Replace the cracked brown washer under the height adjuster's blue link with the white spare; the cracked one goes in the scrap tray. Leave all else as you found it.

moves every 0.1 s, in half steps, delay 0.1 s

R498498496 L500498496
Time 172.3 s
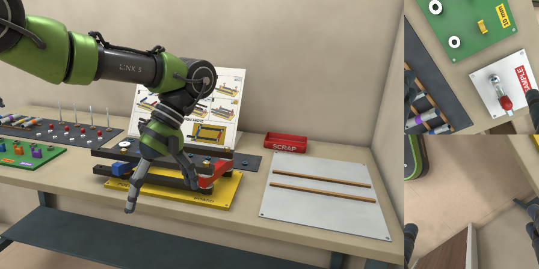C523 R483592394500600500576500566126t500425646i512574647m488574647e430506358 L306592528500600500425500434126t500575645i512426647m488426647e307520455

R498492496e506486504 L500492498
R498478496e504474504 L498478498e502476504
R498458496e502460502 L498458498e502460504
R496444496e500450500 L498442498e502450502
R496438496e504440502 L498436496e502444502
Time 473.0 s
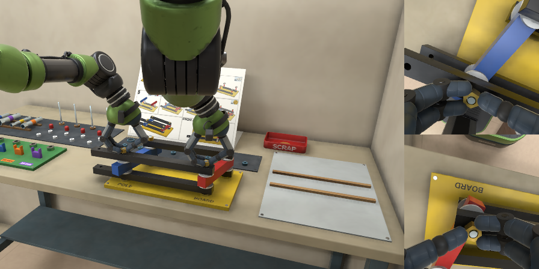C523 R505602444493600501400493506008t500487628i512512630m488512630e494519361 L448602462492600501599508492007t500515629i512492631m488489630e401522385

R500498498498612500500 L502498498498612498500t500491495i500508495m500508496
R500498498498612500500 L500498498498612500500
R500498498498612500500 L500498498498612500500
R500498498498612500500 L500498498498612500500
R500496498500612500500 L500498498498612500500
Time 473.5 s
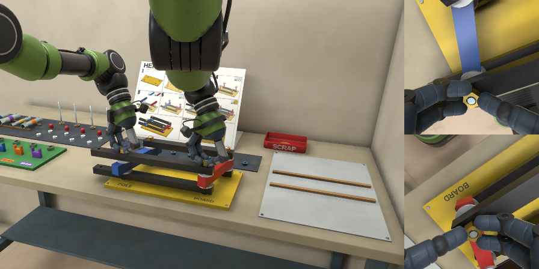C523 R505602444496600506435493576008t500487628i512512630m488512630e495514373 L448602462495600506564508423007t500515628i512492631m488489630e406516396

R500496496500612502500 L500498496498612500500
R500498496500612502500 L500496496498612500500
R500496498500612502500 L500496496498610500500
R498496498498612502500 L500498496498610500500
R498496496500612502500 L500498496500612502500
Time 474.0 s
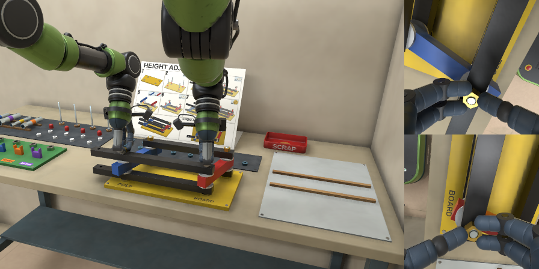C523 R505602445501600508508492599008t500487628i512512630m488512630e499510378 L448602462501600508490508401007t500515628i512492631m488489630e413511404

R500498498500612502500 L500498496500612502500
R500498496500612502500 L498498496500612502500t500493496
R500498498500612502500 L498498496500612502500t500492496
R500498498500612502500 L498498498500612502500
R500498498500612502500t500508496 L498498498500612502500
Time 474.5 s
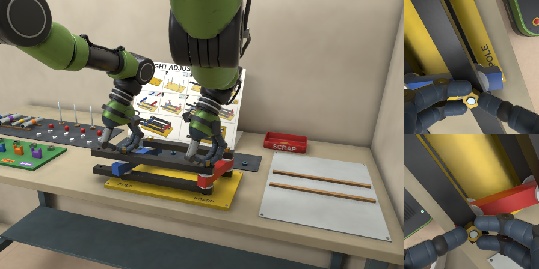C523 R505602445506600505577492564008t500487628i512512630m488512630e503512374 L448602462506600505422508438007t500515628i512492631m488489630e417510403

R500498498502614502500 L498498498500612502500
R500498498502614502500 L498498498500612502500
R500498496502612500500 L498498498500612502500
R500498498502612500500 L498498498500612502500
R500498498502612500500 L498498498502610502500t500493497i500507496
